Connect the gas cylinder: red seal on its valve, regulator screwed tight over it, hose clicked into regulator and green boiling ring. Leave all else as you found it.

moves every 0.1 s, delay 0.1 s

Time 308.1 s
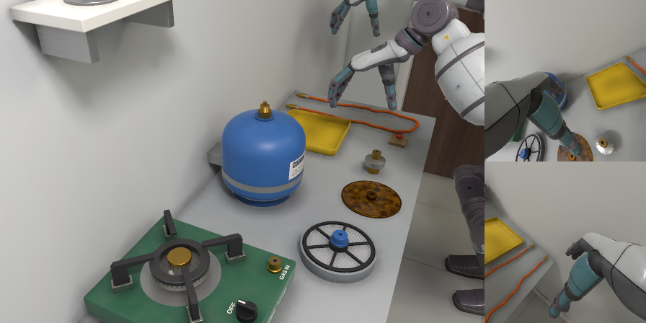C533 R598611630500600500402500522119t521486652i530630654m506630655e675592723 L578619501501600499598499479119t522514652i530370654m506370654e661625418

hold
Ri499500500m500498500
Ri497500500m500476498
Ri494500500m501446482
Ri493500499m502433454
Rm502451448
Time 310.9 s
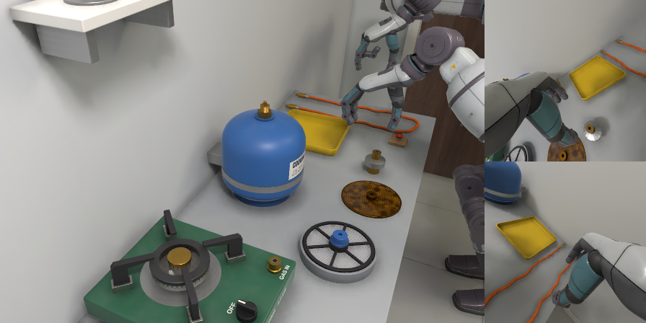C533 R610633590499600500401499511048t522509653i522601651m508555593e650602700 L587636503500600499589499455074t522490653i534397655m509394654e676630412

R516529448499495500500t502511486i503491484e470496462 L511520502501508500500t500496500i500502500m500505500
R515527451499496500500t502510484i502491490e472499461 L511519502501507500500m500501500
R514526454500497499500t502506487i502491496e473506458 L510518502500506500500t500489500i500505500m500506499
R514525456500498499500t500506492i501490499e474496459 L508516502500505499500t500498500i500501500m500501500
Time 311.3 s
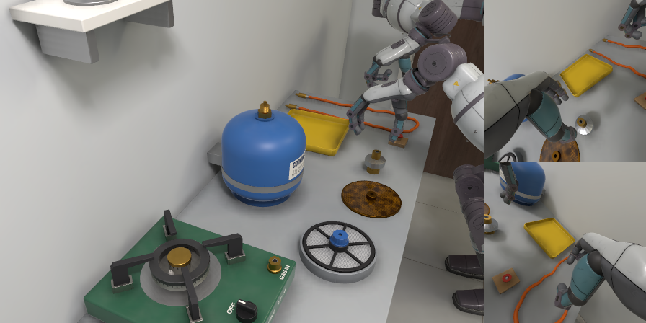C533 R615643572499600500400499506030t524522639i525590636m508555593e641601688 L591643504500600500585500447068t522487653i534399655m509398654e681635412

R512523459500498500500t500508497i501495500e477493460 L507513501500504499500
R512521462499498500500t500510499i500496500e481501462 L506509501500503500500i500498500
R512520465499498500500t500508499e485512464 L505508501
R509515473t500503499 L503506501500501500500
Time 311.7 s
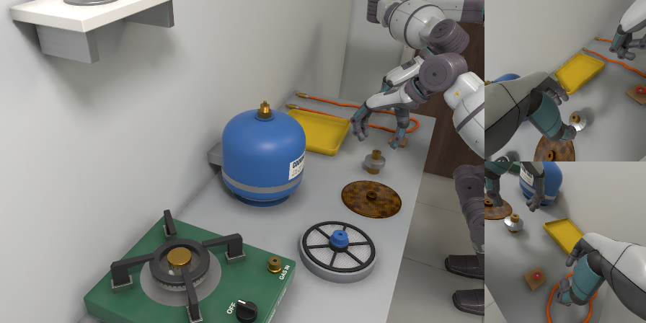C533 R620653556500600500400500503017t524531634i526582635m508555593e631601672 L594648505501600500582499442065t522485653i534400655m509399654e684639413

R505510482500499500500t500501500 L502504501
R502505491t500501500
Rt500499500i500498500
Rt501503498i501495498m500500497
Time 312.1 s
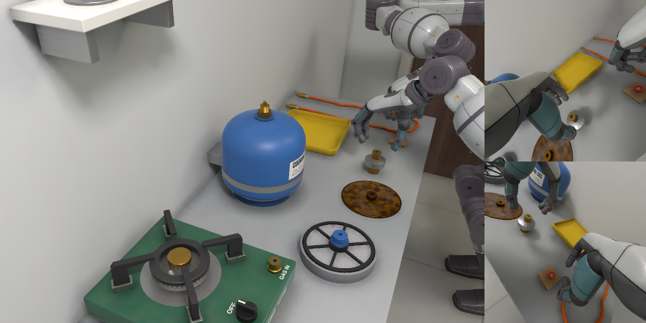C533 R622656549500600500400500502014t524534633i526581635m508555593e628605663 L594649505501600500581499442065t522485653i534399655m509399654e685640413

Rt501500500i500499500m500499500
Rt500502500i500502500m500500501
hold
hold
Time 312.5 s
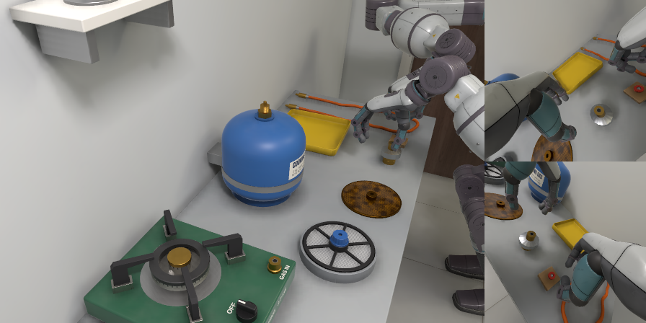C533 R622656550500600500400500502012t524535633i526580635m508554593e628605663 L594649505501600500581499442065t522485653i534399655m509399654e685640413

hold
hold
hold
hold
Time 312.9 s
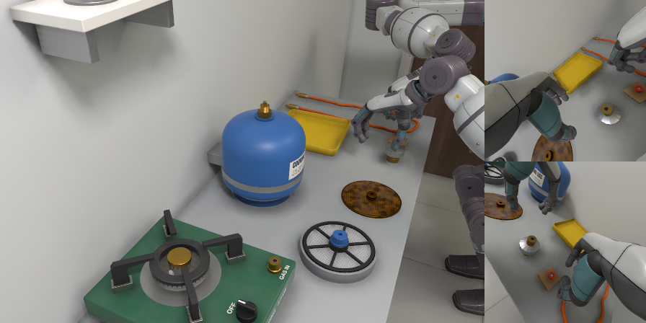C533 R622656550500600500400500502012t524535633i526581635m508555593e628605663 L594649505501600500581499442065t522485653i534399655m509399654e685640413

R500506496 L515501512500508500500
R499511493 L529501524500515500500
R499515491 L535502529500518501500
R499514492 L531503526500516500500
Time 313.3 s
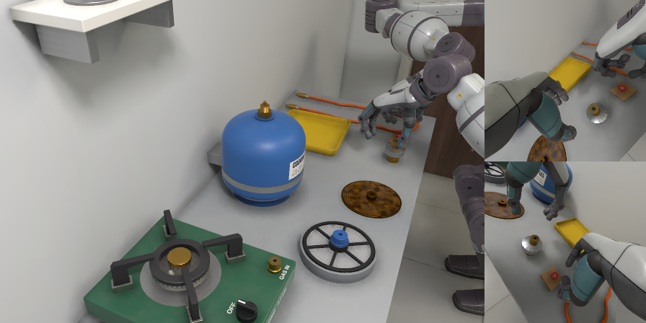C533 R622660547500600500400500502012t524535633i526581635m508555593e627607661 L603649512500600499571500430065t522485653i534399655m509399654e686640413

R499514493 L522510519501511500500e503509504
R499513495e499504495 L513516511501507499500e506513504
R500512497 L506522504
R500509498 L502522501500501500500
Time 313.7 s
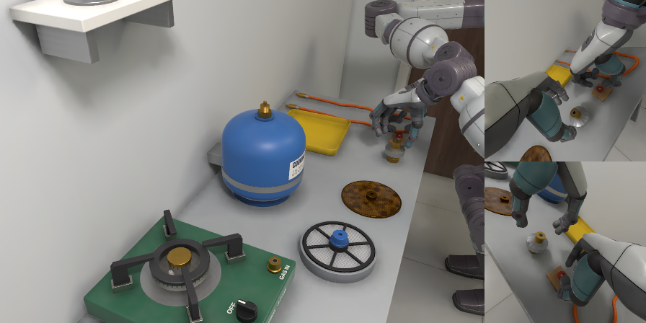C533 R622665545500600500400500502012t524535633i526581635m508555593e627609658 L609654518500600500563500422065t522485653i534399655m509399654e687643414

R500508499 L500523500
R500507500 L500520501
R500506501 L500516500
L500511500
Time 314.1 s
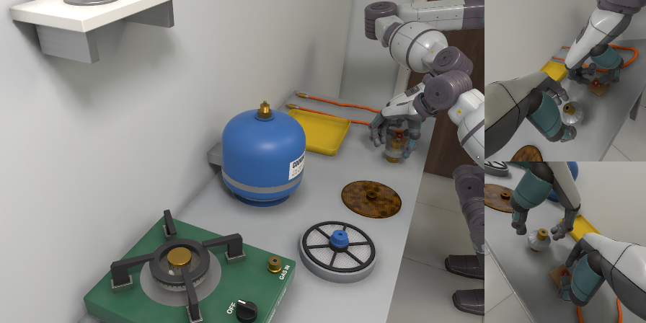C533 R622668545500600500400500502012t524535633i526581635m508555593e627612658 L609663518500600500563500422065t522485653i534399655m509399654e692648415

R499502500 L500506500
hold
R500500500 L500500500
hold
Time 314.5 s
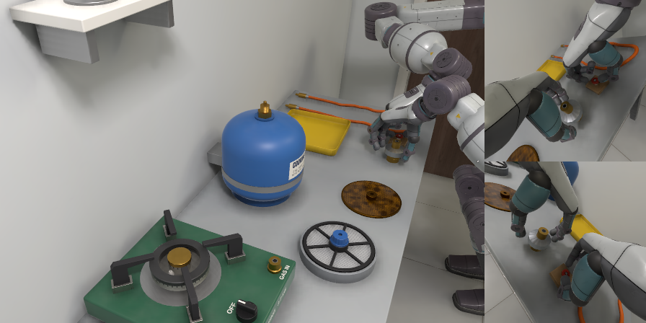C533 R621669545500600500400500502012t524535633i526581635m508555593e627612658 L609664518500600500563500422065t522485653i534399655m509399654e693649416

hold
Rt500503500i500497500
Rt500504500i500495500
hold
Rt500502500i501495500
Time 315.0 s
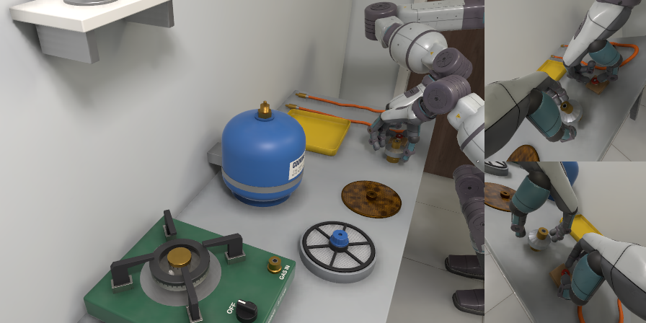C533 R621668545500600500400500502008t524538633i526578635m508555593e627612658 L609664518500600500563500422065t522485653i534399655m509399654e693649416

Ri501495500
Rt500501500i501495500
Rt500503500i500495500
Rt500501499i500499499m500500499
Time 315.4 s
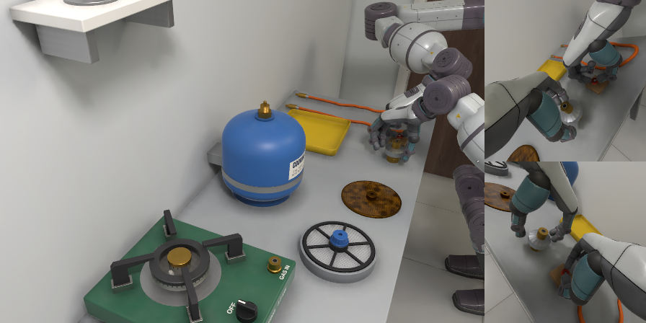C533 R621668545500600500400500502004t524539633i527573636m508555593e627612658 L609664518500600500563500422065t522485653i534399655m509399654e693649416

R500498500t500504498i500496498m500500497
R500496500t501507496i501494496m500499496
R500492500t501508496i501493496m500500496
R500489500t501509496i502491496m500500496
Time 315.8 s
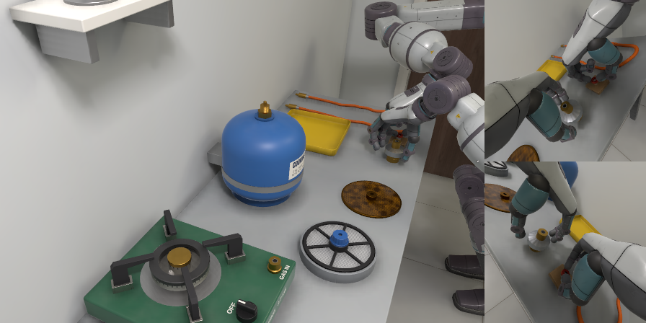C533 R621667545500600500400500502004t524539633i527573635m508554590e627611658 L609664518500600500563500422065t522485653i534399655m509399654e693649416

R500483500m500500496e498488500
R500480500m500500496
R500485500m500500496
hold
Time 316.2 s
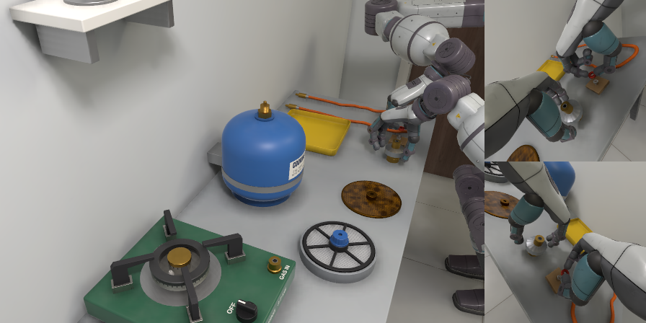C533 R622661545500600500400500502004t524539633i527573636m508555585e627608658 L609664518500600500563500422065t522485653i534399655m509399654e693649416

R500499500m500500496
hold
Rm500500497
Rm500501498 L500495500
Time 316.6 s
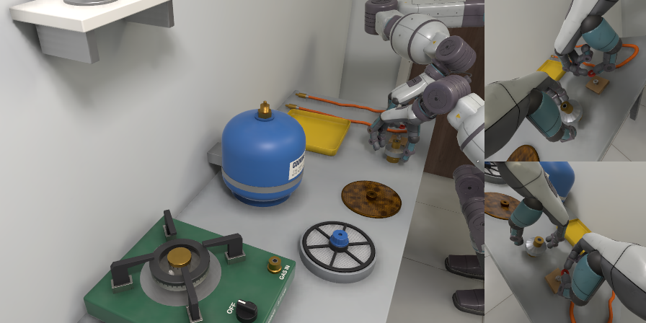C533 R622660545500600500400500502004t524539633i527573636m509555581e626607658 L609664518500600500563500422065t522485653i534399655m509399654e693649416

L500486500
L500478500
L500476500e488490498
L500477500e488491498
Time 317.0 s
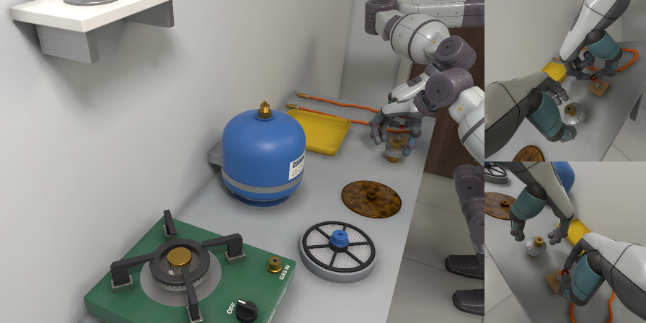C533 R622660545500600500400500502005t524539633i527573636m509556579e626607658 L609657518500600500563500422065t522485653i534399655m509399654e690645415

L500479500e489490498
L500482500
L500488500
L500493500
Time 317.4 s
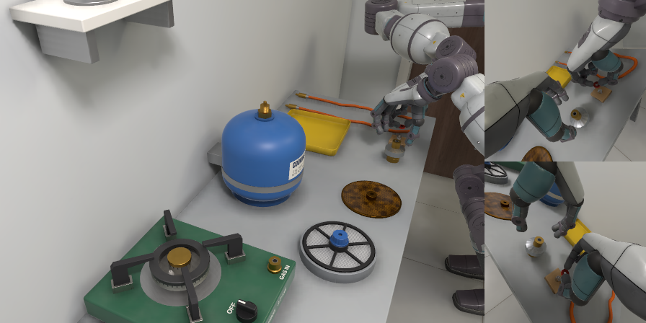C533 R622660545500600500400500502005t524539633i527573636m509556579e626607658 L609650518500600500563500422065t522485653i534399655m509399654e686642414

hold
hold
hold
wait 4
L505500503500511500500
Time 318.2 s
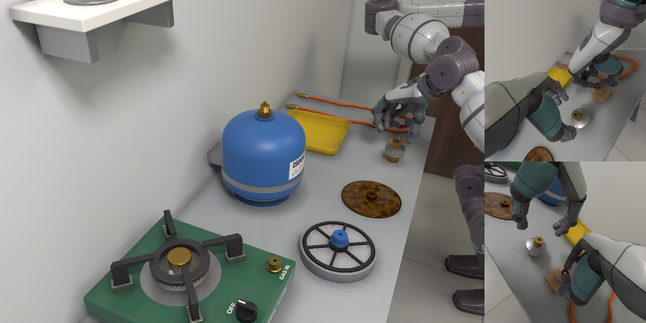C533 R622660545500600500400500502005t524539633i527573636m509556579e626607658 L609649518500600500563500422065t522485653i534399655m509399654e686641414

L509501506500521500500
L508507506500521500500
L505514504500513499500
L503520502500506499500e505512504
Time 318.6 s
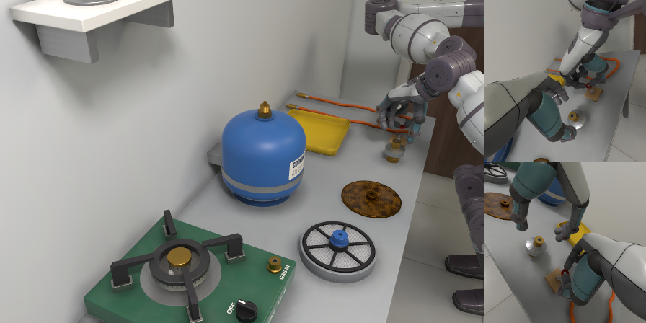C533 R622660545500600500400500502005t524539633i527573636m509556579e626607658 L612650519500600500546500411065t522485653i534399655m509399654e685640413

L501522500
L500523500
L500522500500500500500
L500517500
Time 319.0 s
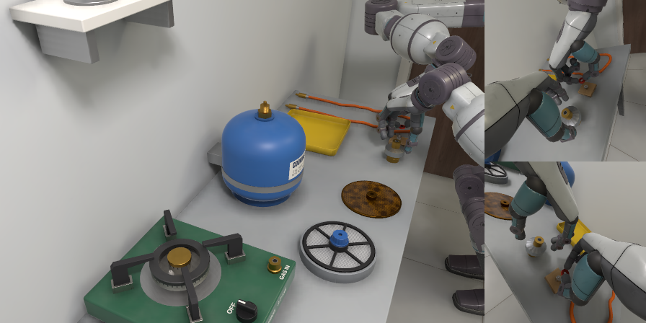C533 R622660545500600500400500502005t524539633i527573636m509556579e626607658 L613660520501600500541500409065t522485653i534399655m509399654e688646415

L500512500
L500506500
hold
hold
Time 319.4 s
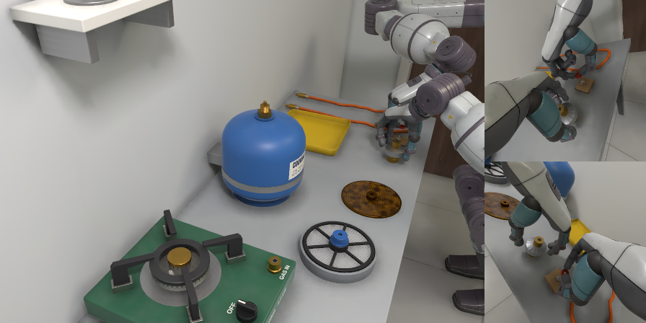C533 R622660545500600500400500502005t524539633i527573636m509556579e626607658 L613664520501600500541500409065t522485653i534399655m509399654e690647415

hold
L500499500t500496500i500503500m500503500
L499499500t500494500i500505500m500505500
Li500505500
Lt500496500i500505500m500505500
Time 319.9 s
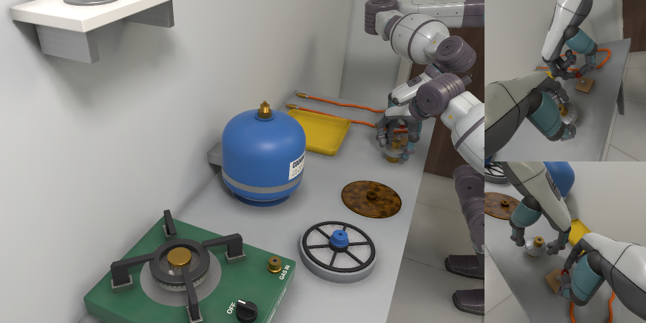C533 R622660545500600500400500502005t524539633i527573636m509556579e626607658 L612664520501600500541500409056t522480653i534403655m509403654e690647415

Lt500496500i500505500m500505500
Li500505500m500505500
Lt500502500i500505500m500505500
Lt500496499i500502499m500502499
Lt501484498i499507499m500506498
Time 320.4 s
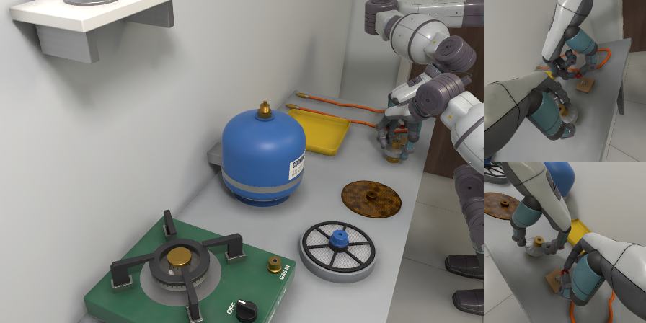C533 R622660545500600500400500502005t524539633i527573636m509556579e626607658 L612664520501600500541500409051t522480653i534409655m509409655e690647415

Lt502471495i499511498m500510497
L500497500t502470493i499513497m500512496
L500495500t502470493i498516497m500515496
L500491500
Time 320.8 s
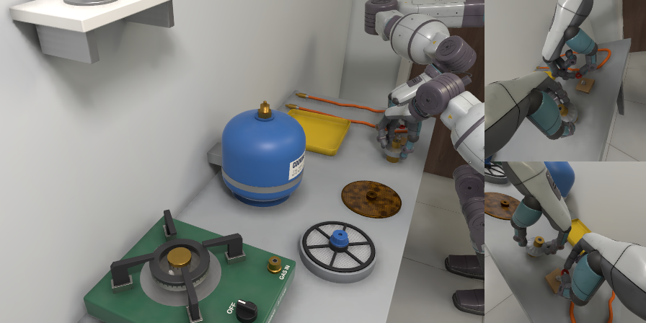C533 R622660545500600500400500502005t524539633i527573636m509556579e626607658 L612663520501600500541500409047t522476653i534409654m509408654e690647415

L500488500i498516497
L501482500
L501479500
L500484500
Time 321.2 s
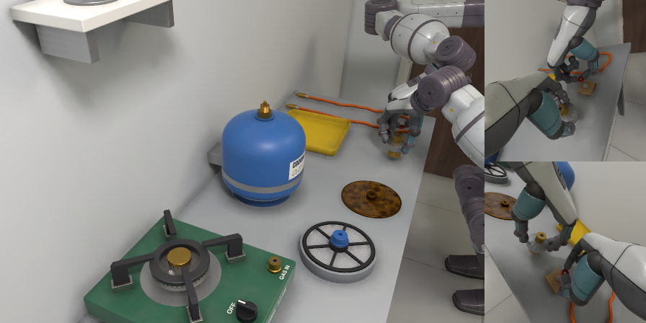C533 R622660545500600500400500502005t524539633i527573636m509556579e626607658 L613658520501600500541500409047t522476653i534409655m509409654e688644415

hold
L500499500
hold
hold
R500498500e501503500 L500498500
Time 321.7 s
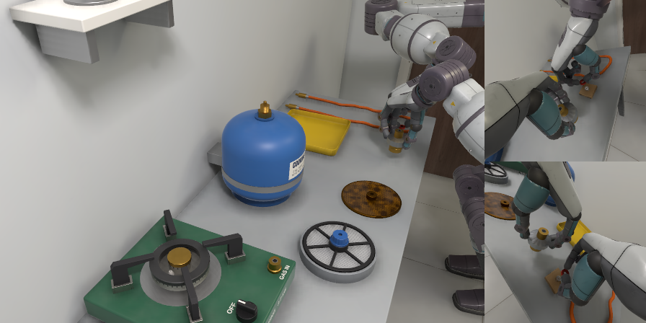C533 R622660545500600500400500502005t524539633i527573636m509556579e626607658 L612655520501600500541500409047t522476653i534409655m509409654e686642414

R500494500e504513500 L500494500e500489497
R500489500e508519500 L500487500e500478495
R500483500e510519499 L500481500500500501500e501469493
R500478500500500501500e511513498 L500476500e500465493
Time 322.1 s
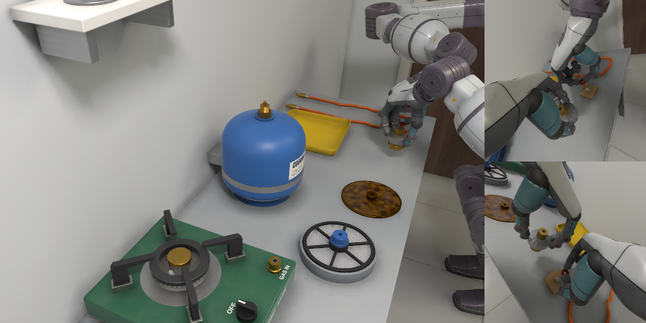C533 R621657545500600500400500502005t524539633i527573636m509556579e628611658 L612652520501600500541500409047t522476653i534409655m509409654e686638413

R500473500e510509496 L500473500e499462493
R500473500e509504496 L500472500e498465495
R500476500e508499496 L500476500e499469496
R500479500t502509497e508497497 L500478500e500473497
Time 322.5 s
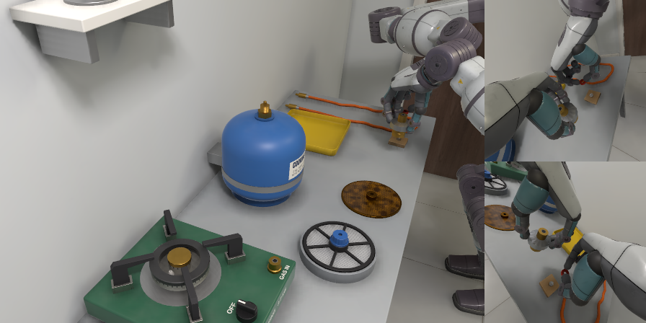C533 R621646545500600500400500502005t524539633i527573636m509556579e632615657 L612641520500600500541500409047t522476653i534409655m509409654e686624410

R500479500e508495497 L500477500e500472498
R500477500e508493497 L500476500e500472498
R500478500e507491497 L500477500e500472498
R500478500e507491496 L500477500e500473498
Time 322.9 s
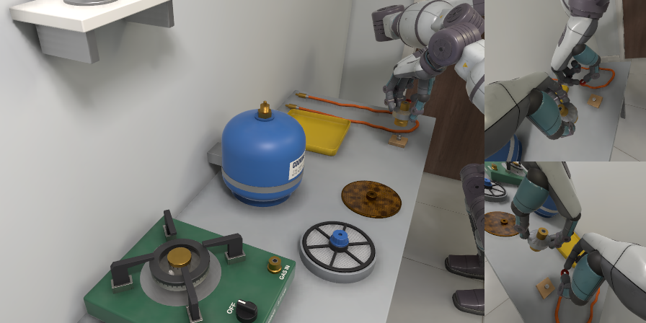C533 R621637545500600500400500502005t525539634i527573636m509556579e635613656 L612632520500600500541500409047t522476653i534409655m509409654e685612409

R500479500e507491497 L500478500e500474498
R500479500500500501500e507491497 L500478500e501475499
R500479500e508491496 L500478500e501475499
R500477500e508490496 L500476500e501473499
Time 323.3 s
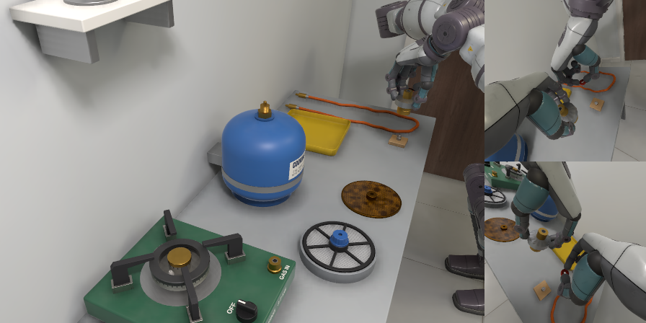C533 R621628545499600500400499502005t525539634i527573636m509556579e638609655 L612624520500600500541500409047t522476653i534409655m509409654e686602409

R500477500e509489496 L500477500e501473499
R500478500e510489496 L500476500e501473499
R501477500e511490495 L500475500e501472499
R501477500e512490495 L500476501e501472499
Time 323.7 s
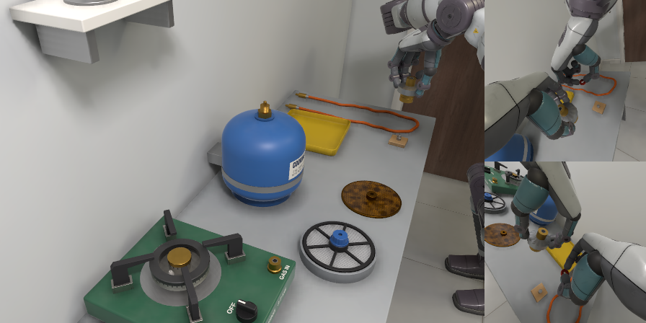C533 R621619545499600500400499502005t525539634i527573636m509556579e641605653 L612614520500600500541500409047t522476653i534409655m509409654e686591408

R501477500e514492494 L501477501e502473499
R500480500e516494494 L501480500e503474500
R500486500e519496495 L501485500e504476500
Re517504495 L500493500e503483500
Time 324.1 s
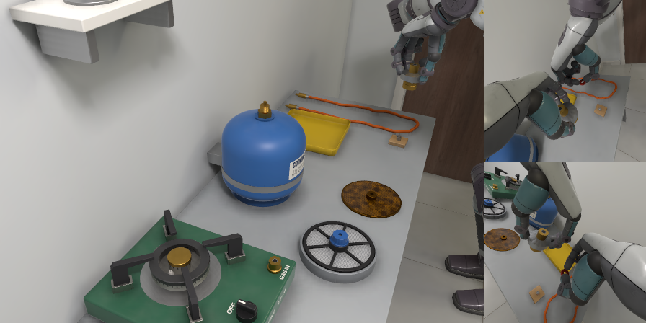C533 R621610545499600500400499502005t525539634i527573636m509556579e649601651 L612605520500600500541500409047t522476653i534409655m509409654e687578408

R501500500500500499500e512509495 L500498500e501491500
Re505510496 L501501500500500499500e500498499
L500498500e499498500
hold
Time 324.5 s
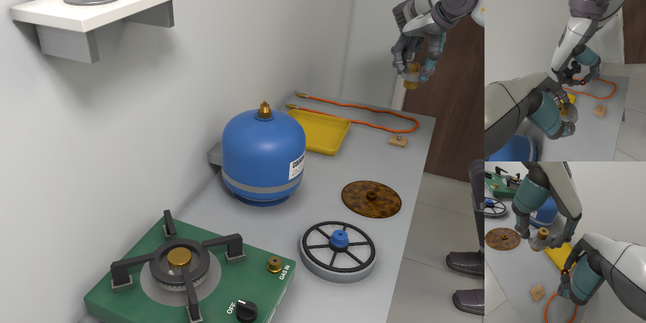C533 R622610545500600500400500502005t525539634i527573636m509556579e652604649 L612606520501600500541500409047t522476653i534409655m509409654e687576408

hold
hold
L500498500 B500501500
B500503500
B499506499
